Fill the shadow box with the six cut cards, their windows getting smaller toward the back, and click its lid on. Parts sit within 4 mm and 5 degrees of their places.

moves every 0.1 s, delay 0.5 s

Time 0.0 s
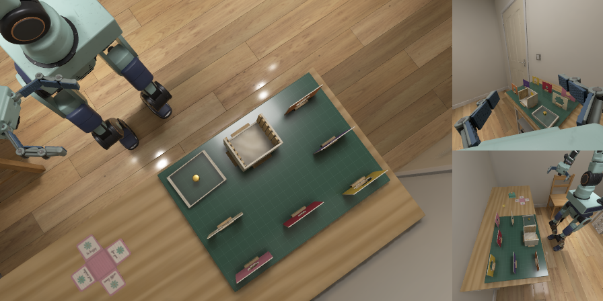C583 R419670288600506495497480402138e365589331

hold
B500501500
B501505500
B502510500
B503514500
B504518500
B504523500
B505526500
B506530500
B507532500
B507534500
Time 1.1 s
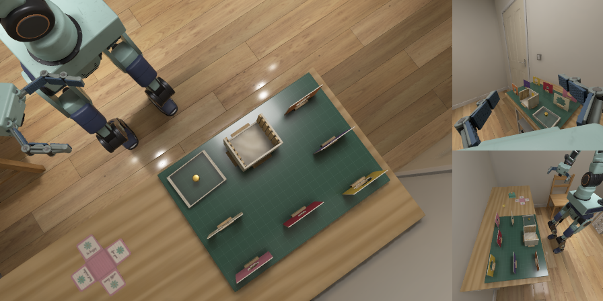C583 R422670290600507495497480402138e368589333

B507536500
B507537500
B507537500
B507537501
B507536501
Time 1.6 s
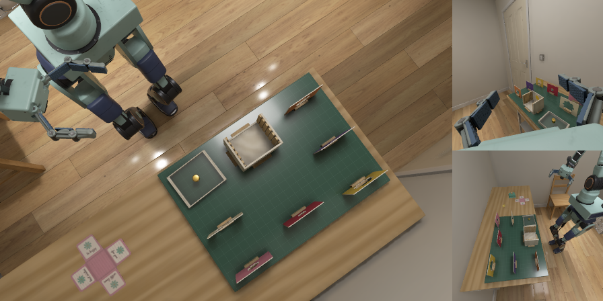C583 R435670298600507495497480402138e380589341

B507534500
B506532500
B506529500
B505526500
B504522500
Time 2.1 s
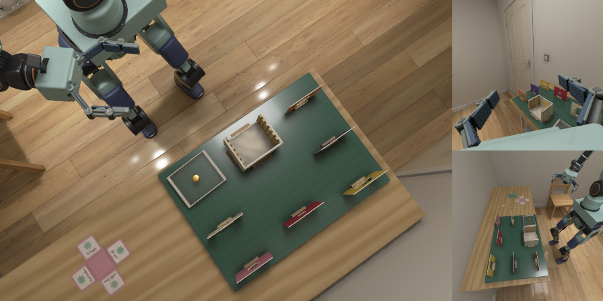C583 R452670309600506495497480402138e398589352

B504519500
B503515500
B502510500
B501505500
hold
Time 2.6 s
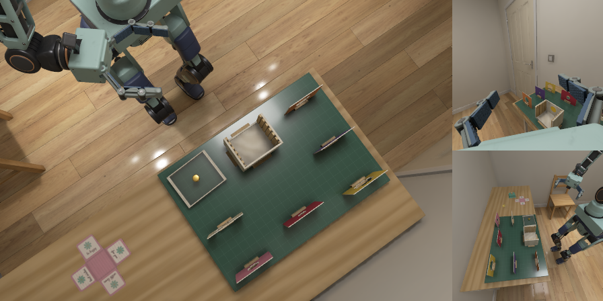C583 R467670318600507495497480402138e412589361

hold
hold
hold
hold
R501501499
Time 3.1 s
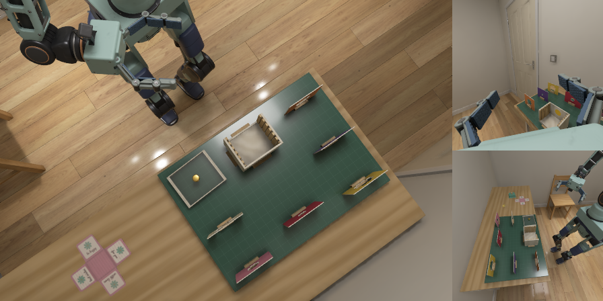C583 R473670322600507495497480402138e419589365

R505504496500500501500
R512510490500500503500
R522516483500500505500e495503490
R531522478500501507500e493505487
R538524477500502508500e494505485
R545525477500502509500e496506483
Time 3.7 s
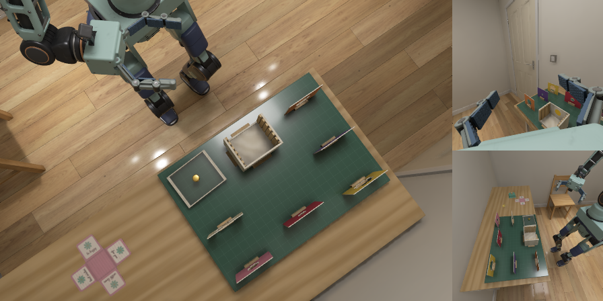C583 R473670322600507495497480402138e418589365

R550524480501502510500e497507481
R553521485502503509500e498507481
R552517491503504509500e500507483
R548513498504503508500e501507485
R541509504504502507500e501506487
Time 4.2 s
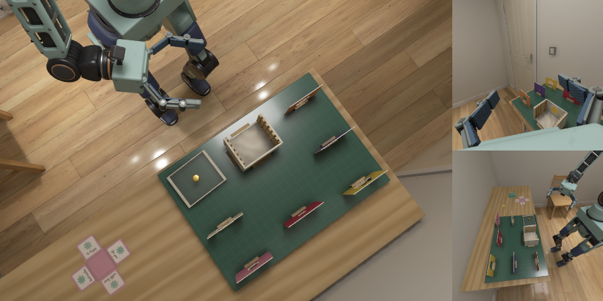C583 R487680313599516495499479402138e415591358

R534506506503502506500e501505489
R523503506502501505500e501503492
R513502505502501503500e501501496
R505501502e501501499
R501500501
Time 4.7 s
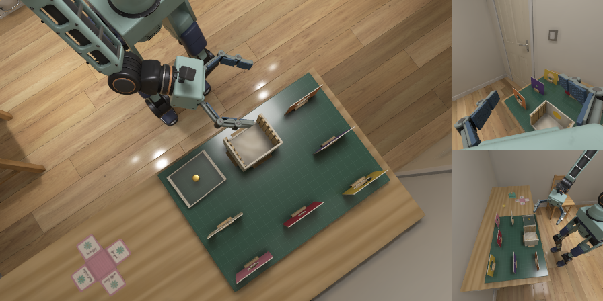C583 R514691306595532494499484401138e413596346

hold
hold
hold
R501501500
R503503500501499501500
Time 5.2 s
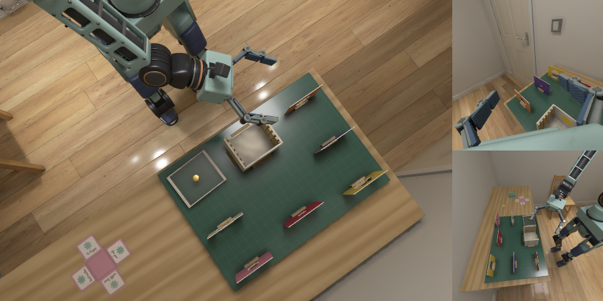C583 R526693309592539494499488401138e413598342

R506505501502499503500e500504493
R510508501502499505500e500506490
R514511500502499506500e501508485
R517512499503500507500e503510482
R520514499504501509500e504512479
R522514497503502509500e507515476
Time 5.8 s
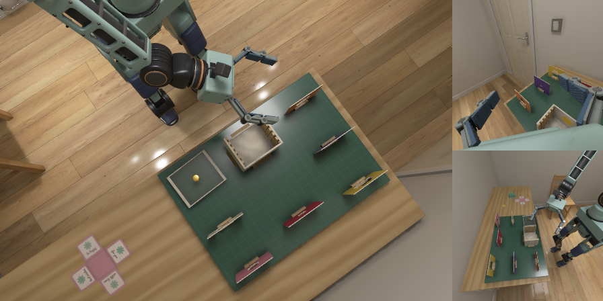C583 R527693309592540495499489401138e414599341

R525513494503503509500e510517474
R527512493503505510500e513520472
R530510490502508510500e516522471
R531507487501510509500e520525471
R531505486501512507500e523527472
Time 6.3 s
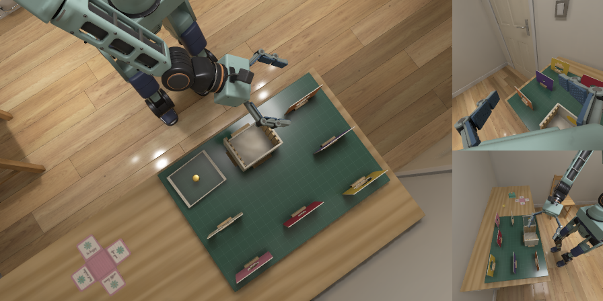C583 R535700309586551498501494400138e415604332

R532503484501514506500e527529473
R531501484501516505500e530530475
R529500485501518504500e533530478
R526500485501520502500e535531481
R522501487501521502500e535530485
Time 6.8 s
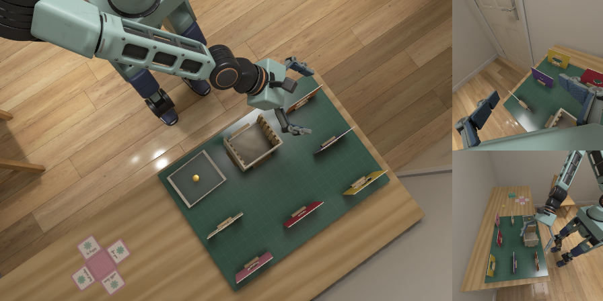C583 R550707304575566492491498400138e423616317

R518501489502521501500e535529489
R514503491502520501500e533528492
R510503493501519501500e531526495
R507504495501517501500e529523498
R504505497501515501500e525521499
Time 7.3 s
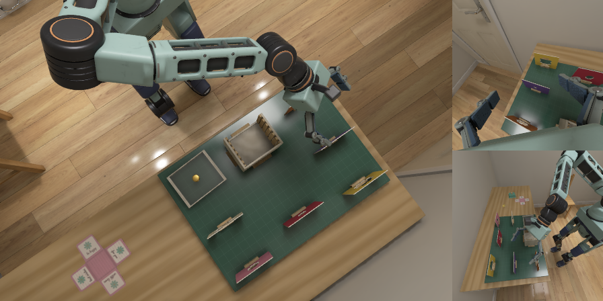C583 R567708296563573472461498408138e440632304

R502505498501514501500e521518500
R500505500501511500500e517514501
R500503500500508500500e512511501
R500502500500505500500
hold
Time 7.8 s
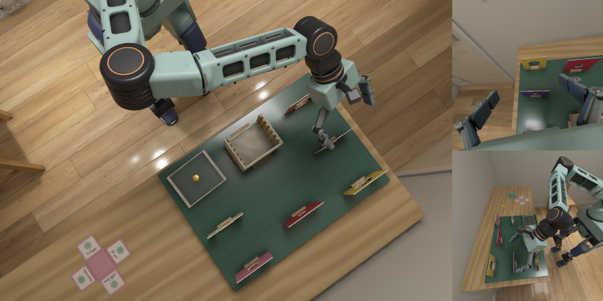C583 R575709292547575454430500429138e458647300

hold
hold
hold
R501508499
R501518496500500501500
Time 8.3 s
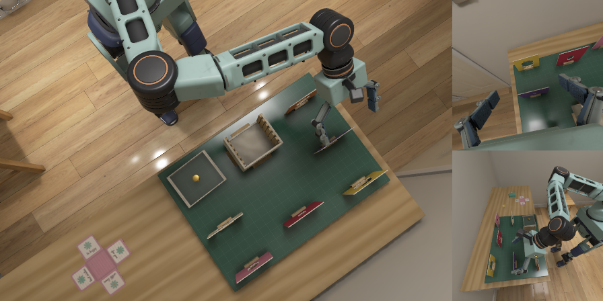C583 R576711291537576447418500443138e466654300

R502530494e505517498
R503538493499499501500e504522497
R504540493e505521498
R503536494e503520498
R501530496
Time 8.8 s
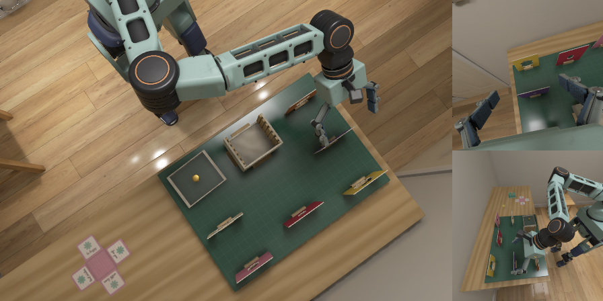C583 R576714291537576447418500443138e467654300

R500522498
R500511500500500500500
hold
hold
R500499500500500500479
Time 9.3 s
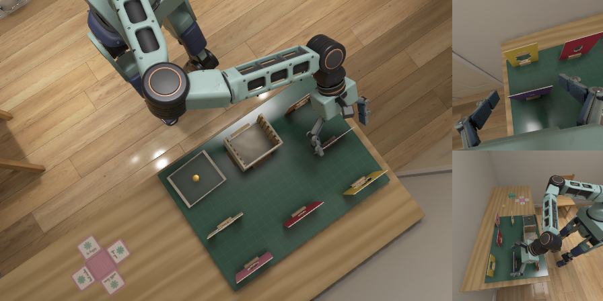C583 R577733287536576447418498442138e469665299

hold
hold
hold
hold
hold
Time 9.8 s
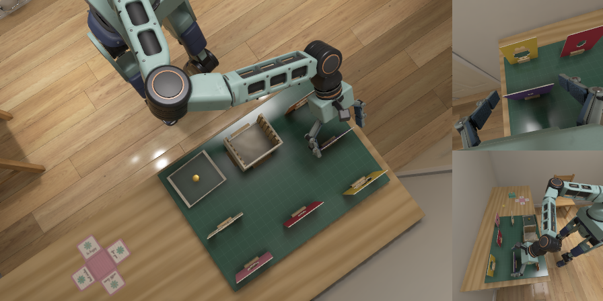C583 R577738287536576447418498442138e469668299

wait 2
R500492500
R499482500
R496470500
R493461499
R483457497e480479497
R473459496
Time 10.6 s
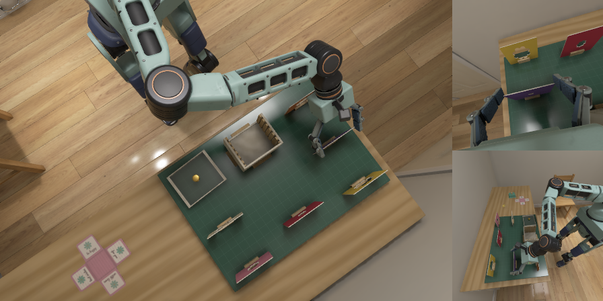C583 R577738287536576446418498442119e470668299

R462466493
R456475492
R451483490e449490495
R449489490e447495497
R448495490e445498500
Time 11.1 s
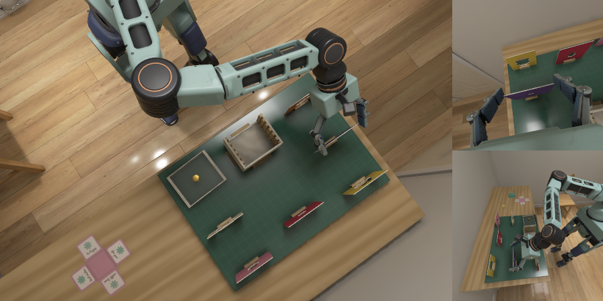C583 R573721287536576446418498442119e464658299

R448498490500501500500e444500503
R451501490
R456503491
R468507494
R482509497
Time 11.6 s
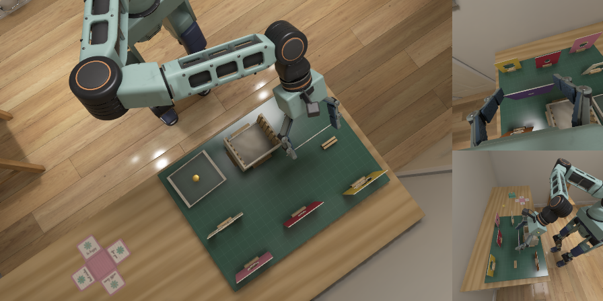C583 R549708282537576447418499442119e439651296

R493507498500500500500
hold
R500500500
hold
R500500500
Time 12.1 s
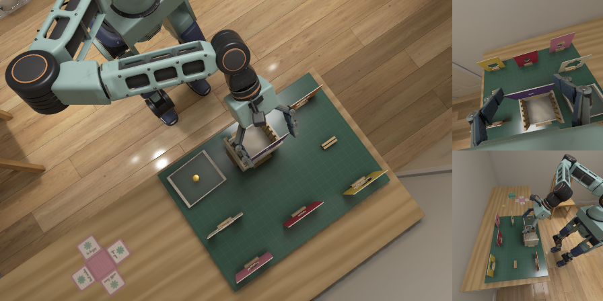C583 R525708277537576447418500443119e413651299

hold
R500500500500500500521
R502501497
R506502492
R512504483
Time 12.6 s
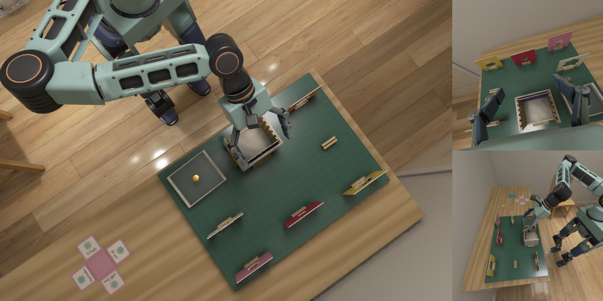C583 R523710277537576447418500443117e411652299

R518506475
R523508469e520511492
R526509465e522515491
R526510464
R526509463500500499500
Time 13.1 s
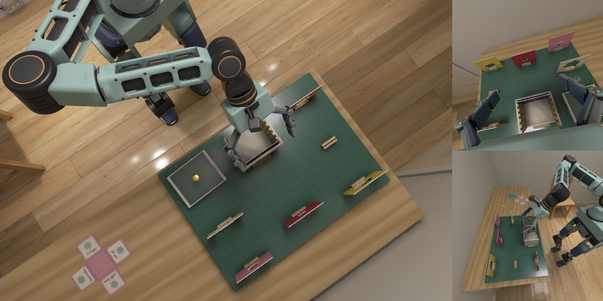C583 R525711275537576447418500443138e412652299

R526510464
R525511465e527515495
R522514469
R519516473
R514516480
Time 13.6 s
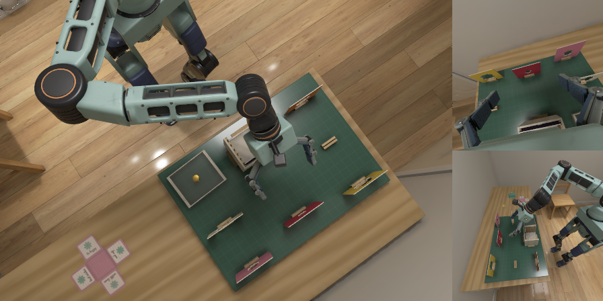C583 R538715256537576447418500443138e423657295

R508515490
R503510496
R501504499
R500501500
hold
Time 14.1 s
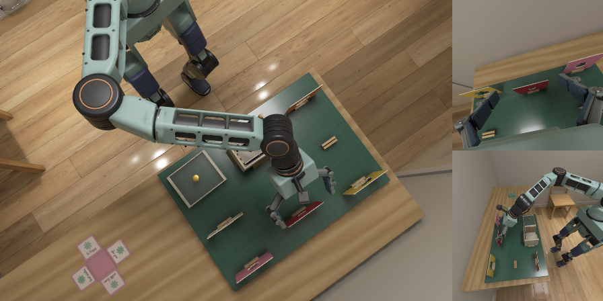C583 R550723239537577447418500443138e438664293

hold
R500501500
R502505497
R503511494
R504518493500499501500
R503522493e507516499
R502520495e505515499
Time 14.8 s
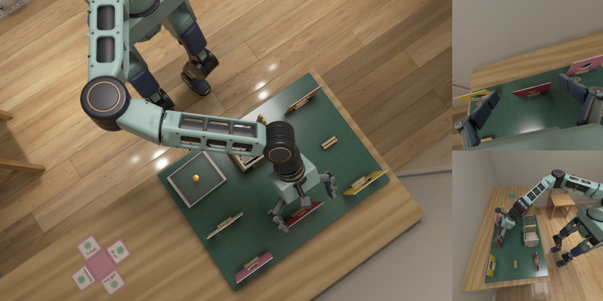C583 R552726238537576447418500443138e440667293

R501515498
R500508500
hold
hold
R500500500500500500479
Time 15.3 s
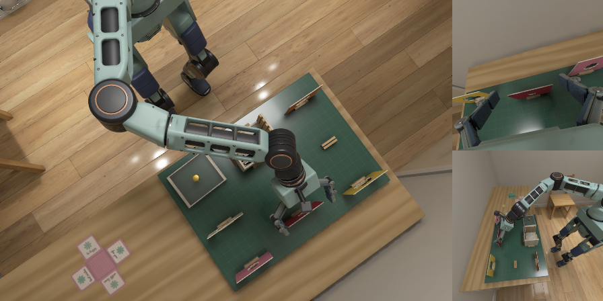C583 R553734235537576447419499442138e443671293

hold
hold
hold
hold
hold
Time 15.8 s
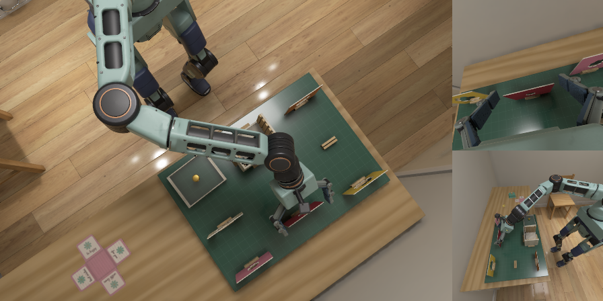C583 R553738234537576447419499442138e443673293

R500493500
R500484501
R499472503e496487501
R497464505e495484501
R492459511e488479502
R486459519e484476502
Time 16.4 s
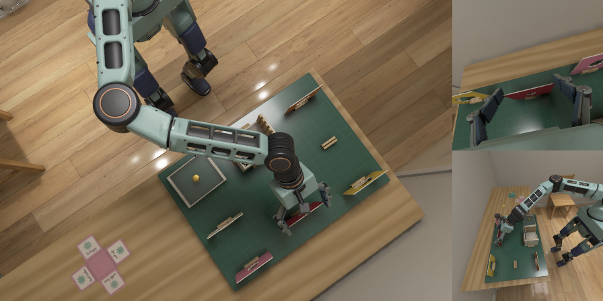C583 R553738234537576447419499442119e443674293

R481467527
R478474533
R474481537
R473488539e471487506
R472494540e473492506
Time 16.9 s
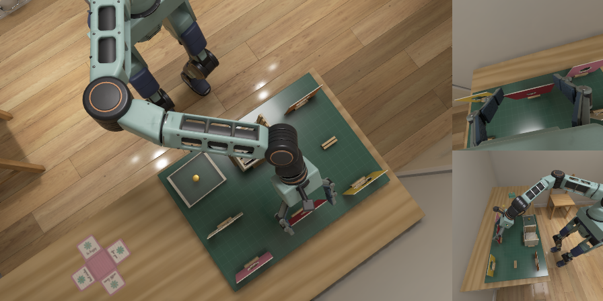C583 R552722237537576447419499442119e440665293

R472497540e474494506
R472499541e475493507
R473501539e478492508
R477504534e483495507
R481507527e487499505
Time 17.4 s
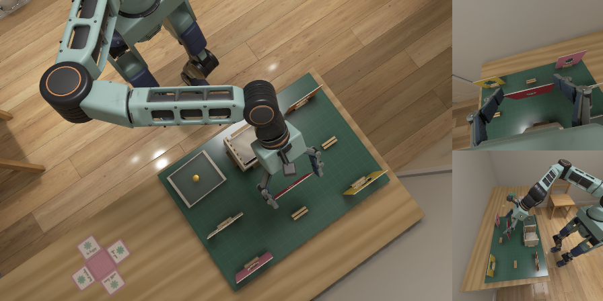C583 R539708255537576447419499442119e425655296

R489510516501500501500e494504501
R496512507e499505499
R500508502
R500503501
hold
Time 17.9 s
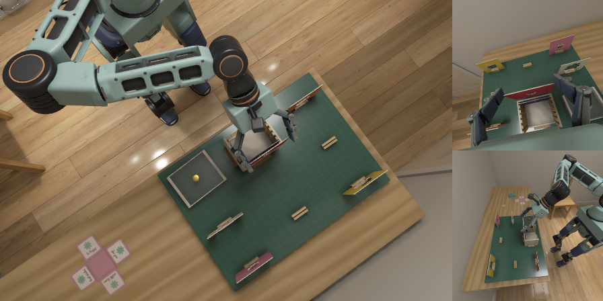C583 R524708276537576447419500442119e412651299

hold
hold
hold
hold
R500503500
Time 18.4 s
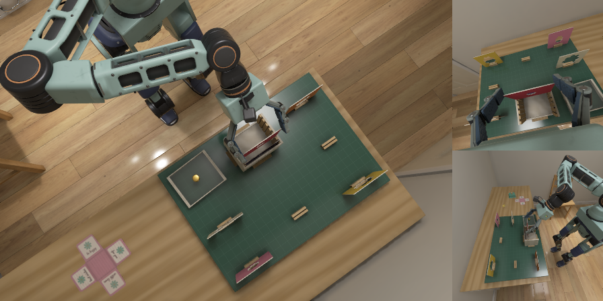C583 R521711281537577447419499442119e410653300

R500506499
R500507499
R500508500
R500511501
R500515500
R500523500e501515496
R500529499e501520495
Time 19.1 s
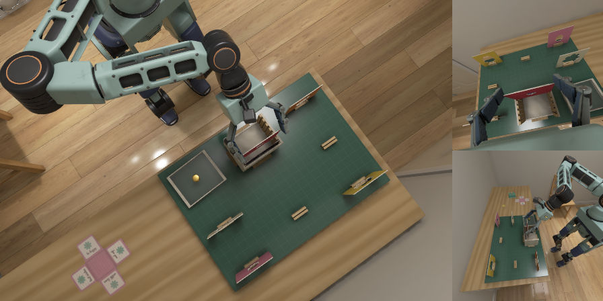C583 R521713281537577447419499442119e410653299

R500531499
R500529500
R500523500
R500516500
R500509500
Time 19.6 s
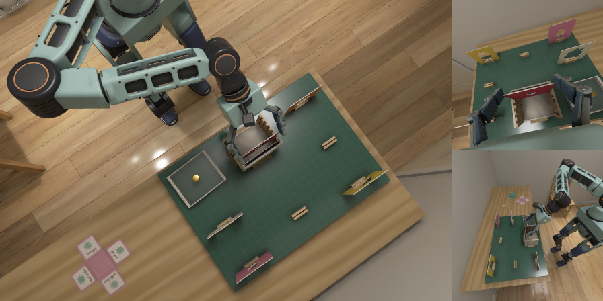C583 R521723281537577448419499442119e410658298

R500504500
R500502500
hold
hold
R500501500500500500519
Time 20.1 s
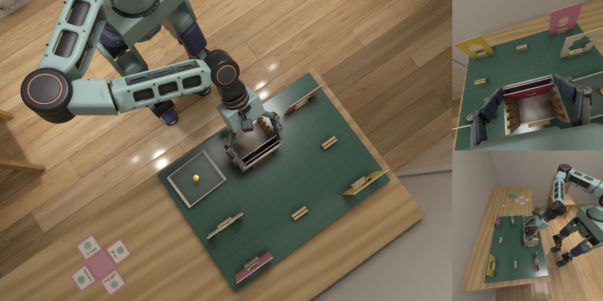C583 R521735281537577448419499442119e412665296

hold
hold
hold
hold
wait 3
R500495499
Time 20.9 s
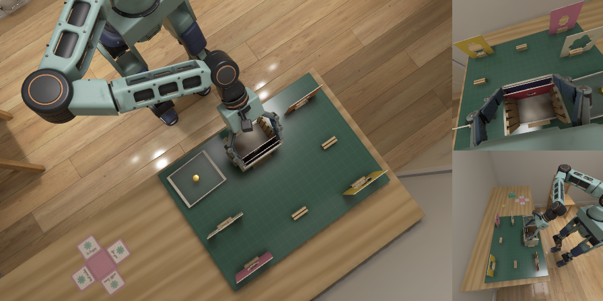C583 R521736281537577447419500442119e412666296

R500487499e497496501
R499479493
R498474483
R498476469
R498485457
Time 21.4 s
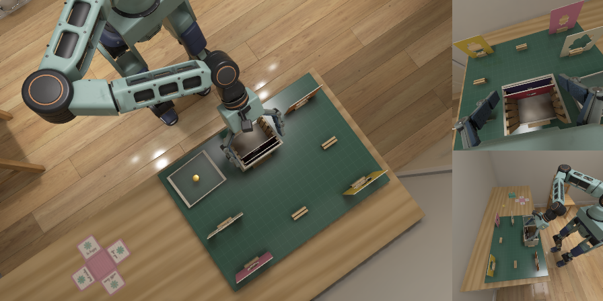C583 R521736281537577448419500442138e412666296

R497492449e494503502
R496497446
R496499445500500499500
R496500446
R497500445e508508496
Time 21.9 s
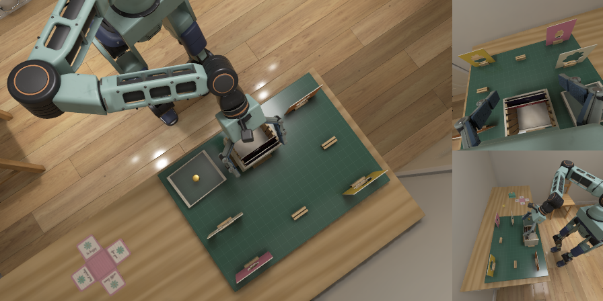C583 R521724271537577448419499442138e409660298

R497500446e510511495
R496500445
R496501446499501499500
R497502447
R497504452
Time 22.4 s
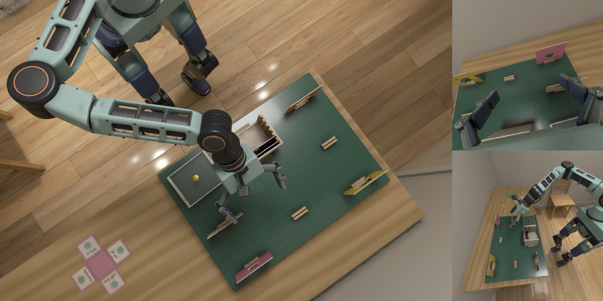C583 R519723241537577448419500442138e408661298

R498506461
R499508474
R500507486
R500505495
R500501499
